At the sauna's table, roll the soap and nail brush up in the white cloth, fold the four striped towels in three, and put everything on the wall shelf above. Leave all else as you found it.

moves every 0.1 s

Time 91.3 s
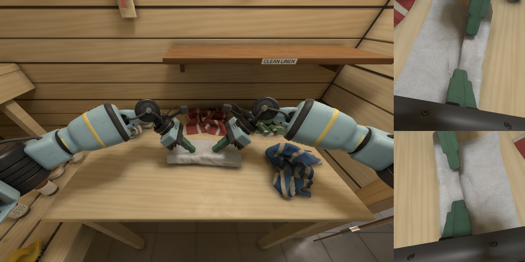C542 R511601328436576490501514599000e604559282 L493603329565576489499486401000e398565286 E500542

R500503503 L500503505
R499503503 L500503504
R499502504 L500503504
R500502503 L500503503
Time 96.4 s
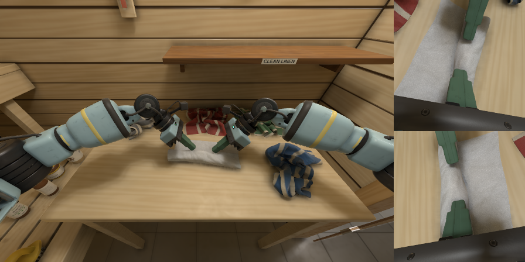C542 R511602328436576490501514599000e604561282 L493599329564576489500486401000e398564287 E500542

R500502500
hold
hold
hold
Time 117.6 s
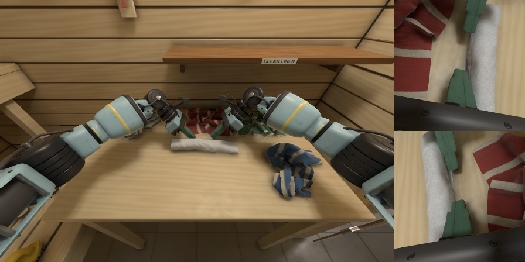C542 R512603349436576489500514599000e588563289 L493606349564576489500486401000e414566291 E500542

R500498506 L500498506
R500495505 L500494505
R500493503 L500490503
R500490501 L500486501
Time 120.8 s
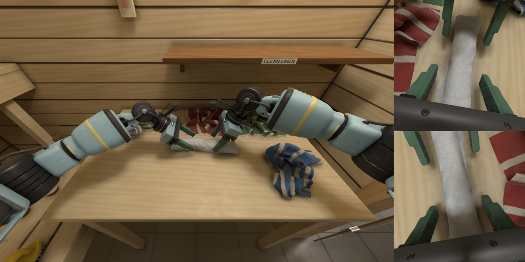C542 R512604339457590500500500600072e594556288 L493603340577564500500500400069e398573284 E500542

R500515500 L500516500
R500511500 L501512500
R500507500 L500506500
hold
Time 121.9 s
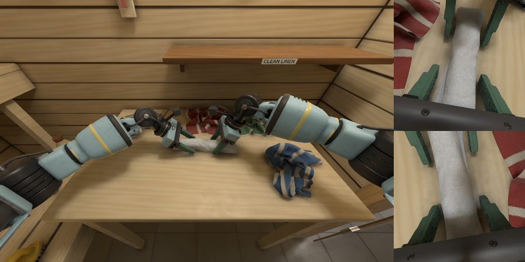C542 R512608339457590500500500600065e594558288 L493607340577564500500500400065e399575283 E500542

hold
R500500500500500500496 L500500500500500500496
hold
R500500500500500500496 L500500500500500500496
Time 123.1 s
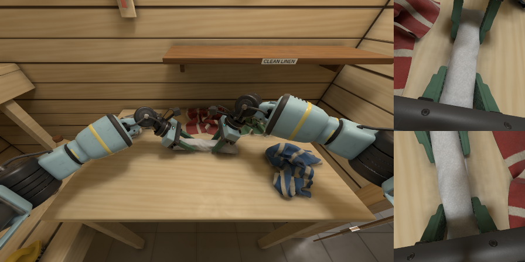C542 R512608339457590500500500600041e594558288 L493607340577564500500500400041e399576283 E500542

hold
L500500500500500500496
hold
R500500500500500500496 L500500500500500500496
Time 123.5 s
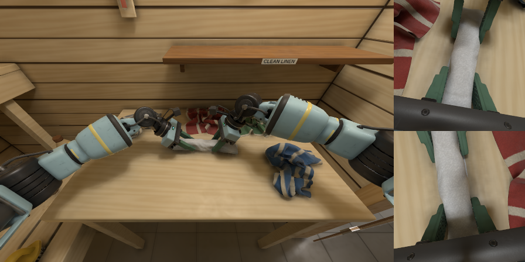C542 R512608339457590500500500600039e594558288 L493607340577564500500500400036e399575283 E500542

hold
L500500500500500500496
hold
L500500500500500500496
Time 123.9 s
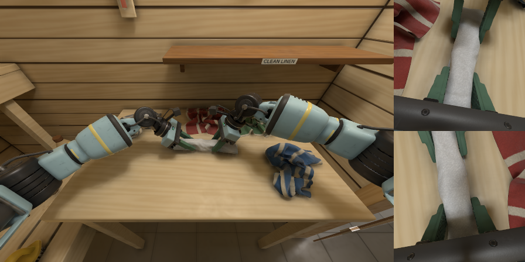C542 R512608339457590501500500600039e594558288 L493607340577564500500500400033e399575283 E500542

hold
hold
R500493498e501492501 L500492498
R500484495 L500483495
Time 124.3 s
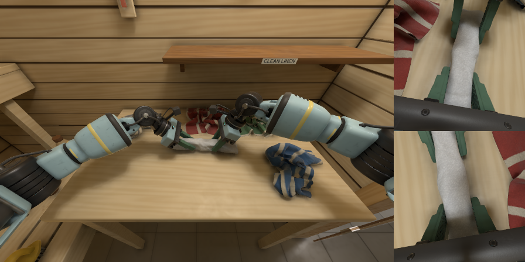C542 R512606339457590501500500600039e594557288 L493605339577564500500500400032e399575283 E500542

R500473492 L500473492
R500466490 L501467490
R502463489 L502464489
R504464488 L505464488e495481503
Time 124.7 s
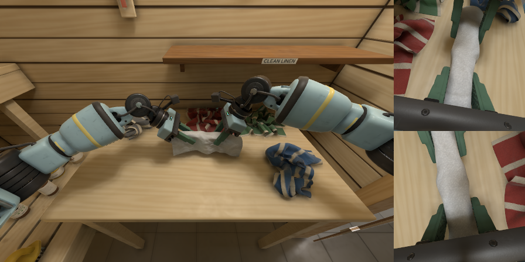C542 R513592335458591501501500600039e597550287 L494591335577564500500500400032e396569284 E500542

R508465488 L508465488e498480504
R511464488 L511465488
R513464489 L513465489
R513465490 L514465490
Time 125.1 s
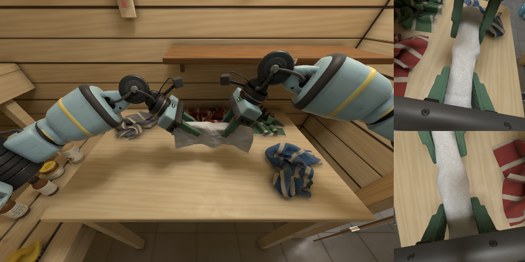C542 R518577330457590501501500600039e601544284 L498576330576564500500500400032e396561286 E500542

R514465493 L514464493
R513465495 L514464495500501499506
R513465498 L513465498
R513464500 L513465499500500500500
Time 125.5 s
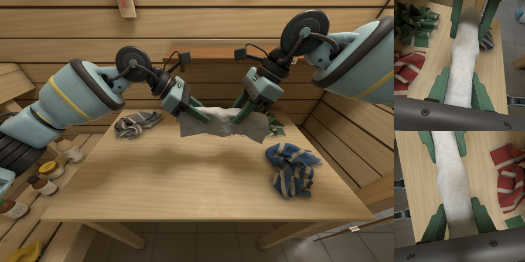C542 R523561328457590501501500600039e604537282 L504561328577564499499500400032e401554289 E500542

R513463500e500479496 L513463500
R513463500500499500500 L513462500e516475506
R514463500 L514463500e517475505
R514463501 L515463501e519474504
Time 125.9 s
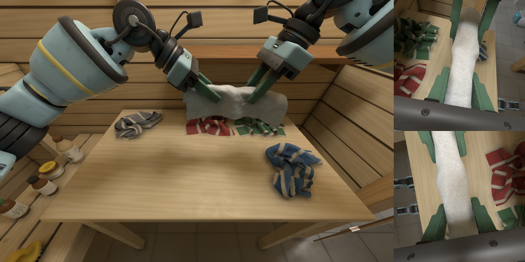C542 R529545329457590500500500600039e604529280 L510545329577564499499500400032e408543292 E500542

R515465501 L516465501
R515464501 L516464501
R516468501 L516468501
R517469502 L517469502
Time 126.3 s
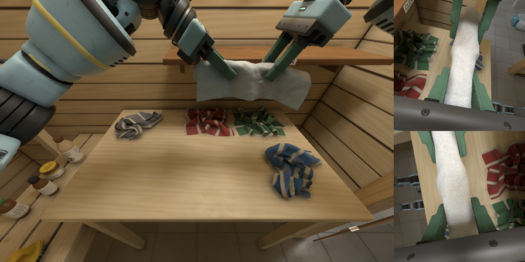C542 R536531329458591500500500600039e603522279 L517530329577564499499500400032e417534293 E500542

R518471504 L518471504
R519474507 L519473507
R520477514 L520476515
R520479521 L521479521
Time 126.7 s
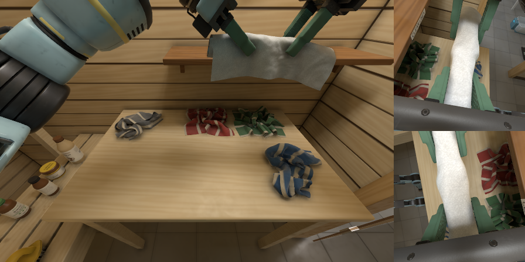C542 R545520334457590500500500600039e599516279 L526519334577564499499500400032e431525293 E500542

R517485521 L518484520
R513490516 L513488516
R506495508 L507494509
R502498503
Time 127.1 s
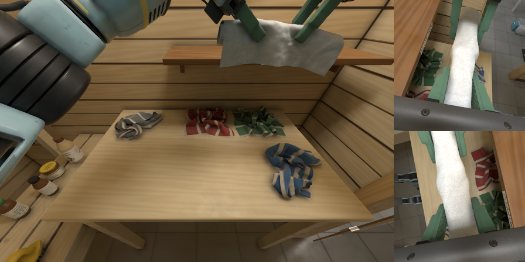C542 R549516340458591500500500600039e592512280 L530515340577564499499500400032e444518290 E500542

hold
R499500500
L500500500
hold
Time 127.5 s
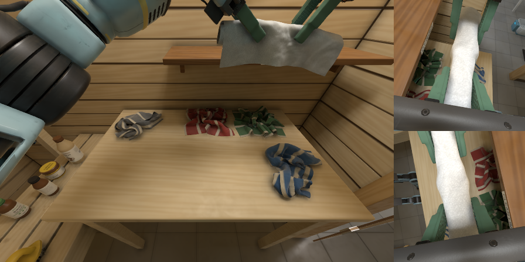C542 R549516340458591501501500600039e592512280 L530515340577564499499500400032e444518290 E500542

hold
hold
hold
R500497499 L500497500
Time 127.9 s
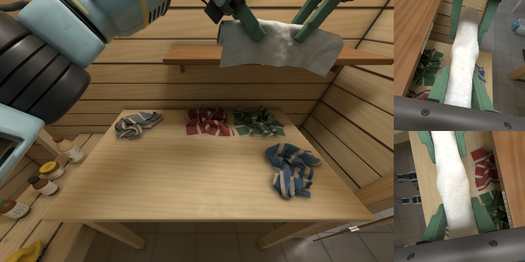C542 R549516340458591501501500600039e592512280 L530515340577564499499500400032e444518290 E500542

R500490499e495496502 L500490499e503492497
R500481499e493487502 L500481498e504483496
R500477499e495479499 L500477499501500500500e505478495
R500480500e497478497 L500480500e504479496
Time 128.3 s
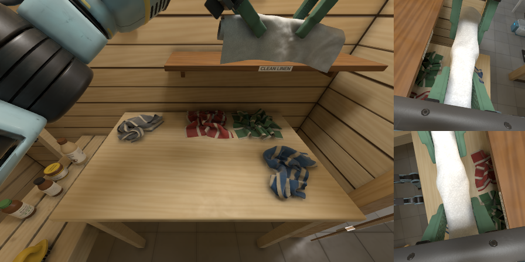C542 R549514341458591501501499600039e590513282 L530513341577564500499501400032e446518290 E500542

R500488501e497485499 L500488501e504486497
R500497502e498494500 L500497502499500500500e502495500
hold
hold
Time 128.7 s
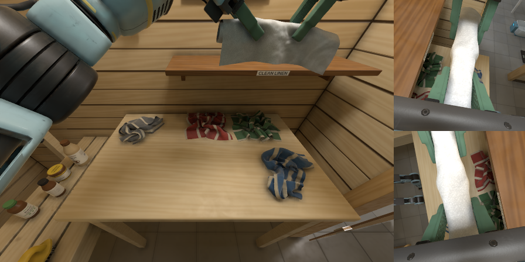C542 R549516342458591500500500600039e589512282 L530515342577564499499500400032e447518290 E500542

hold
R500499499500500500500
hold
B501499500
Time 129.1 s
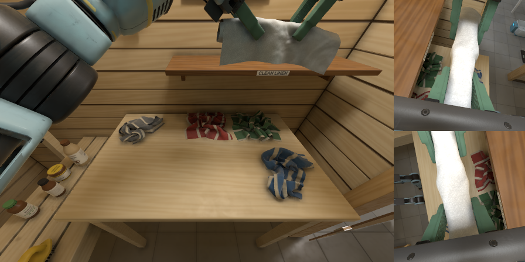C542 R549515342458591500501500600039e589512283 L530515342577564499499500400032e447518290 E500542

B502498500
B503497500
B505496500
B506495500
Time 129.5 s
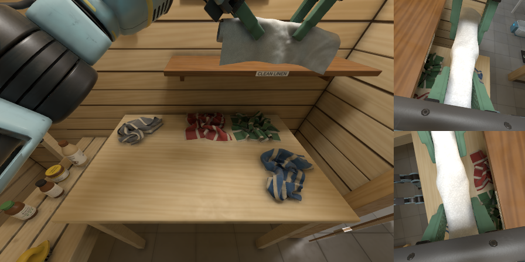C542 R549515342458591500501500600039e589512282 L530515342577564499499500400032e447518290 E500542

B506495500
B506494500
B507494500
B508493500
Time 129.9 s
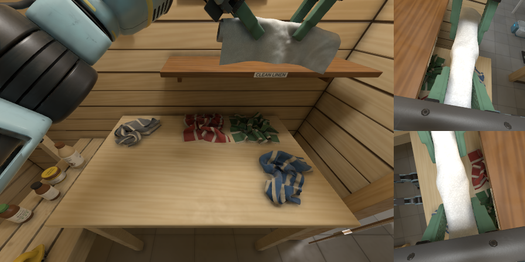C542 R549515342458591500501500600039e589512282 L530514342577564499499500400032e447518290 E500542

B508493500
B508493500
B507494500
B507494500
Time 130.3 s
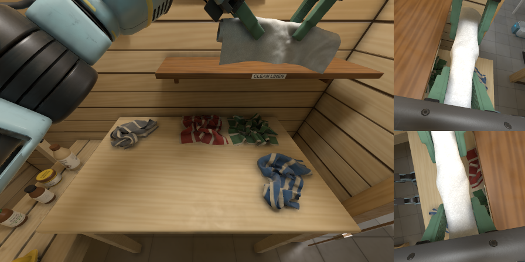C542 R549515342458591500501500600039e589512282 L530515342577564499499500400032e447518290 E500542

B506494500
B506495500
B505496500
B504497500
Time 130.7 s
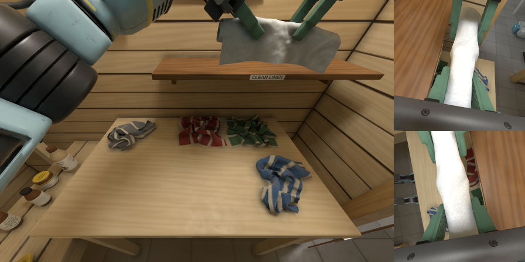C542 R549515342458591500500500600039e589512282 L530515342577564499499500400032e447518289 E500542

B502498500
hold
hold
B501499500
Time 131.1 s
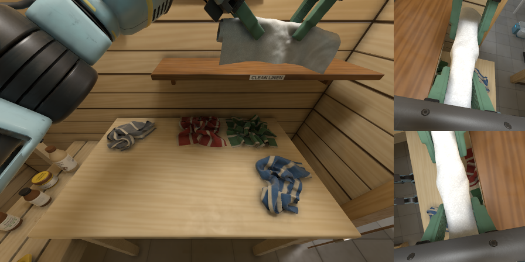C542 R549515342458591500501500600039e589512283 L530515342577564499499500400032e447518290 E500542

B503497500
B504496500
B505496500
B506495500
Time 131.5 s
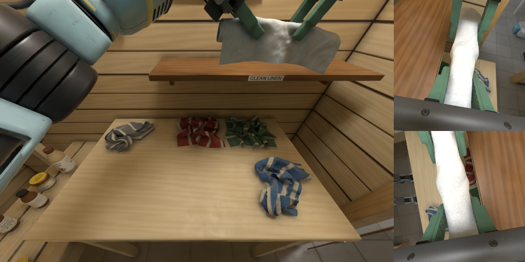C542 R549515342458591500501500600039e589512282 L530515342577564499499500400032e447518289 E500542

B506495500
B507494500
B507494500
B508493500
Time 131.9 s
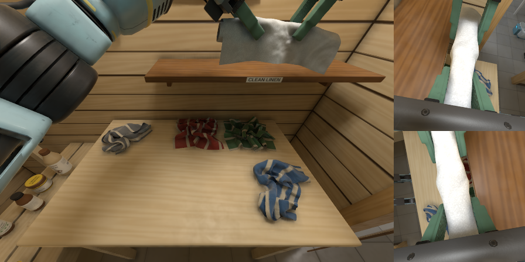C542 R549515342458591500501500600039e589512282 L530515342577564499499500400032e447518289 E500542

B508493500
B507493500
B507494500
B507494500
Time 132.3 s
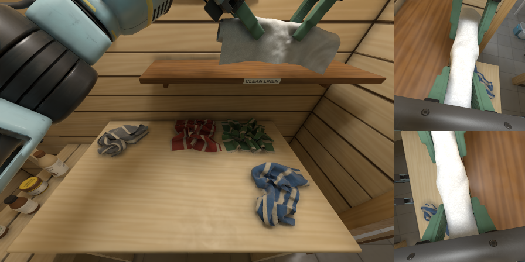C542 R549515342458591500501500600039e589512282 L530515342577564499499500400032e447518289 E500542

B506495500
B505495500
B504496500
B503497500
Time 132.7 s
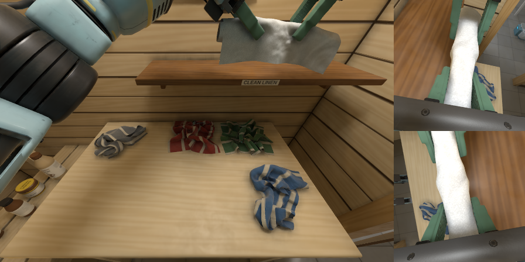C542 R549515342458591500501500600039e589512282 L530515342577564499499500400032e447518290 E500542

hold
B501500500
B501499500
B502498500
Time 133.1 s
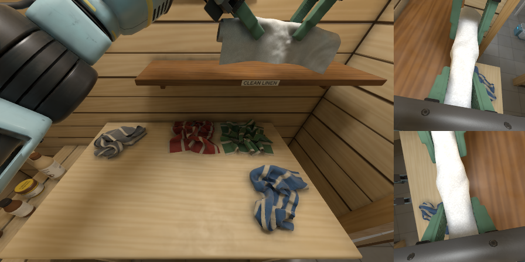C542 R549515342458591500501500600039e589512283 L530514342577564499499500400032e447518290 E500542

B503497500
B504497500
B505496500
B506495500
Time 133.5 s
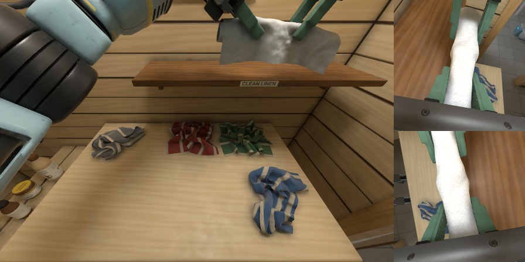C542 R549515342458591500501500600039e589512282 L530515342577564499499500400032e447518289 E500542

B507494500
B507493500
B507493500
B508493500
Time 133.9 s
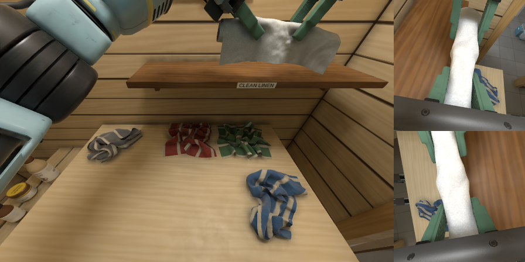C542 R549515342458591500501500600039e589512282 L530515342577564499499500400032e447518290 E500542

B508494500
B508494500
B507494500
B506494500
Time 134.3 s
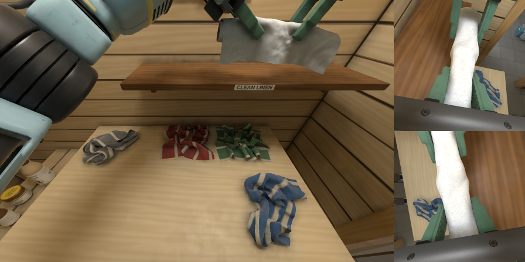C542 R549515342458591500501500600039e589512282 L530515342577564499499500400032e447518289 E500542

B505495500
B505496500
B504497500
B502498500
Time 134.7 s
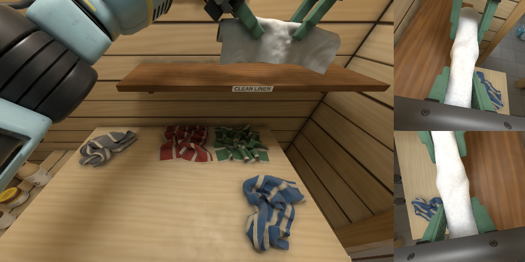C542 R549515342458591500501500600039e589512282 L530515342577564499499500400032e447518289 E500542

hold
L500499499 B501499500
hold
B502498500
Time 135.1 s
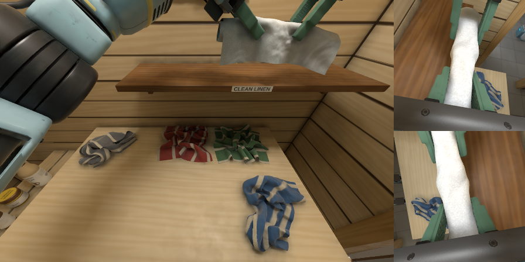C542 R549515342458591500501500600039e589512282 L530514342577564499499500400032e447518290 E500542

B504497500
B505495500
B506495500
B507494500
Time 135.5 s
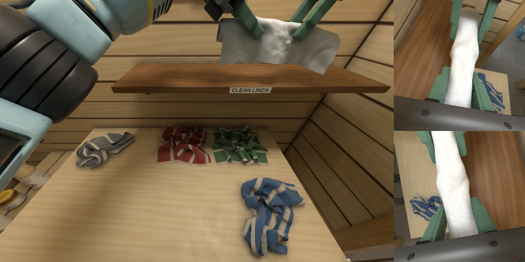C542 R549515342458591500501500600039e589512282 L530515342577564499499500400032e447518289 E500542

B507494500
B507493500
B508493500
B508493500
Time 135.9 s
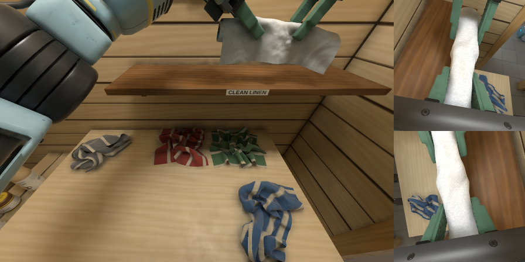C542 R549515342458591500501500600039e589512282 L530514342577564499499500400032e447518289 E500542

B507494500
B507494500
B507494500
B506495500
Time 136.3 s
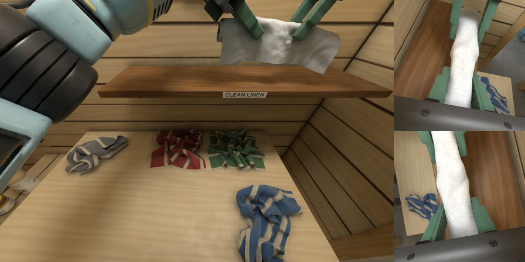C542 R549515342458591500501500600039e589512282 L530514342577564499499500400032e447518289 E500542

B505496500
B504497500
B502497501
hold
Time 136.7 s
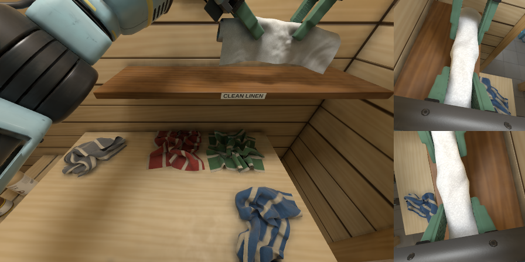C542 R549515342458591500501500600039e589512282 L530515342577564499499500400032e447518290 E500542

B501499500
B502499499
B503497500
B505496500
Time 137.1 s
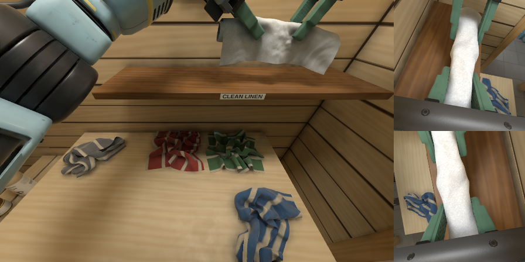C542 R549515342458591500501500600039e589512282 L530514342577564499499500400032e447518290 E500542

B506495500
B507494500
B507493500
B507494500
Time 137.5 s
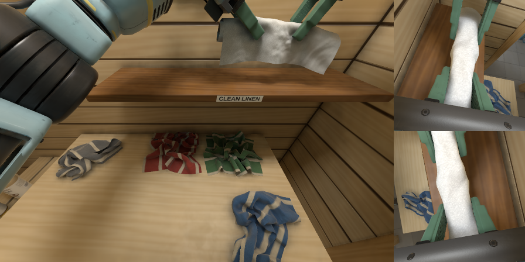C542 R549515342458591500501500600039e589512282 L530515342577564499499500400032e447518289 E500542

B506495500
B505496500
hold
hold
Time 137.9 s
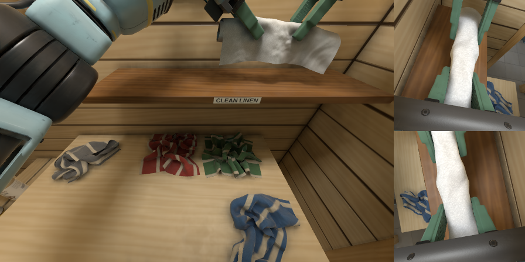C542 R549515342458591500501500600039e589512282 L530515342577564499499500400032e447518289 E500542

hold
hold
hold
hold
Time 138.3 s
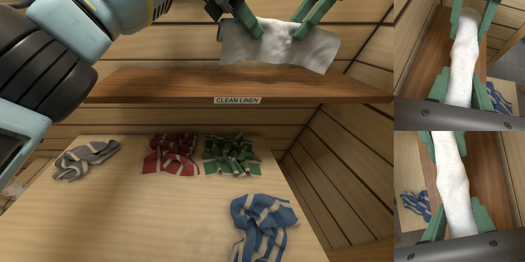C542 R549515342458591500501500600039e589512283 L530515342577564499499500400032e447518290 E500542

hold
hold
hold
hold
